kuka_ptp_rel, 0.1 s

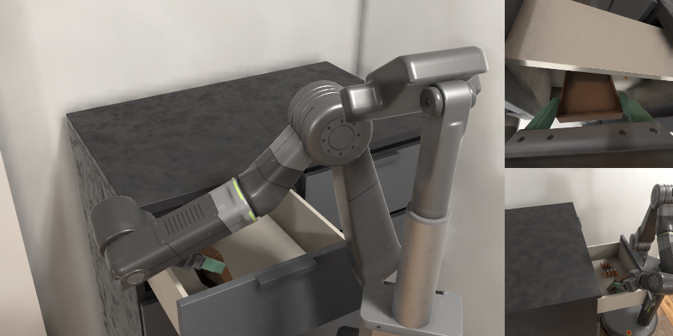R joints -120 30 84 -25 105 148, 4 389 151, 65 -31 -69, 43 90 0, 100. Torso joints 519. Camera -800 38 841, 83 25 -50, 28 -96 -1

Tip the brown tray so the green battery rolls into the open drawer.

PTP_REL {A1 1.52, A2 -2.78, A3 1.46, A4 1.47, A5 -2.96, A6 -1.22}
GRIP(86.0)
